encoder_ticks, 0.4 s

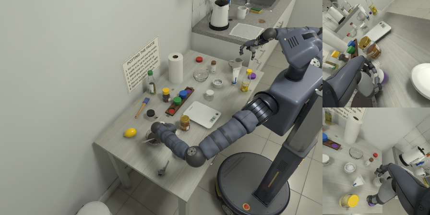R joints 112 79 -104 131 68 -72 57, 460 -304 1032, 0 0 -100, 100 -3 0, 70, tips 15 4 125, 24 89 126, 6 89 125, -10 40 66, -21 39 60. L joints 24 70 -40 83 111 -65 -83, 444 411 784, -1 0 -100, -26 97 0, 4, tips 18 -33 106, 18 -59 107, 7 -45 64, -10 -42 57, -21 -42 52. Torso joints 678. Base. Camera -204 929 1957, 55 -39 -73, -64 -76 -7
3325,2947,869,3536,2821,1227,2701,70,15,4,125,24,89,126,6,89,125,-10,40,66,-21,39,60,2322,2841,1593,2991,3315,1309,1108,4,18,-33,106,18,-59,107,7,-45,64,-10,-42,57,-21,-42,52,678,0,0,2048

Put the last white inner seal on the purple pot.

3218,2998,815,3513,2648,1247,2864,70,15,4,125,24,89,125,6,89,125,-10,40,66,-21,39,59,2318,2878,1608,3043,3325,1326,1158,14,17,-26,106,18,-67,107,7,-44,68,-10,-41,61,-21,-41,54,678,0,0,2048
